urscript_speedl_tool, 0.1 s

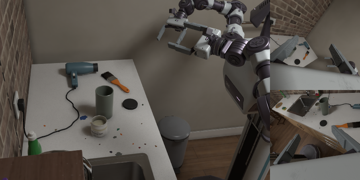R 221 754 1455, -43 52 -73, -82 11 56, 104. L 196 515 1040, -80 7 60, 53 -39 75, 104. Camera 1951, 4 60 80, 100 -6 0

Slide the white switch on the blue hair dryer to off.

speedl(in_tool([-0.079, 0.009, 0.048, 0.00, 0.00, 0.00]), a=5) # right
rq_move(0) # right
speedl(in_tool([-0.085, -0.034, 0.005, 0.00, 0.00, 0.00]), a=5) # left
rq_move(0) # left
